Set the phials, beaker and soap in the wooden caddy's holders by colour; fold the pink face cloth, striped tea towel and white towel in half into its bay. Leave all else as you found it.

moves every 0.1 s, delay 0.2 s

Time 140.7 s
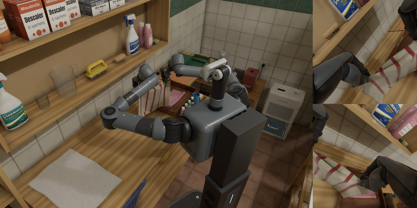C538 R513714588500600500447500585000t517537624i524550625m506547624r486543556e612696571 L473714562500600500554500416000t515462624i524451625m506450626r487453621e445683462

hold
hold
hold
hold
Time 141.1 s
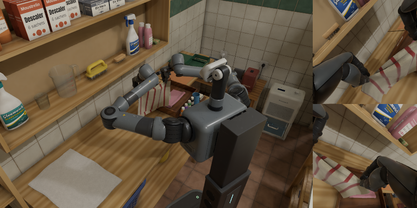C538 R513714588500600500447500585000t517537624i524550625m506547624r486543556e612696571 L473714562500600500554500416000t515462624i524451625m506450626r487453621e445683462

hold
hold
hold
hold
hold
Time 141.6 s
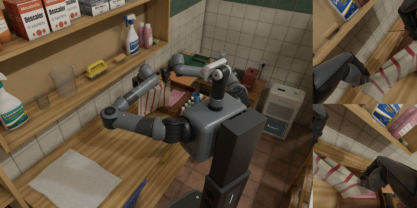C538 R513714588500600500447500585000t517537624i524550625m506547624r486543556e612696571 L473714562500600500554500416000t515462624i524451625m506450626r487453621e445683462

hold
hold
hold
hold
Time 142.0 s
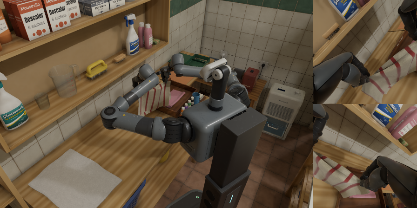C538 R513714588500600500447500585000t517537624i524550625m506547624r486543556e612696571 L473714562500600500554500416000t515462624i524451625m506450626r487453621e445683462

hold
hold
hold
hold
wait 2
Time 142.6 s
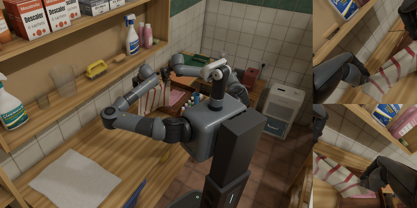C538 R513714588500600500447500585000t517537624i524550625m506547624r486543556e612696571 L473714562500600500554500416000t515462624i524451625m506450626r487453621e445683462

hold
hold
hold
hold
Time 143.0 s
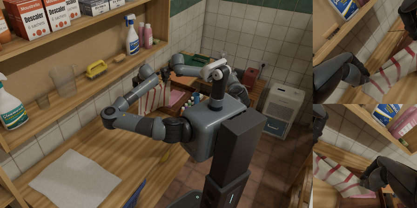C538 R513714588500600500447500585000t517537624i524550625m506547624r486543556e612696571 L473714562500600500554500416000t515462624i524451625m506450626r487453621e445683462

hold
hold
hold
hold
hold
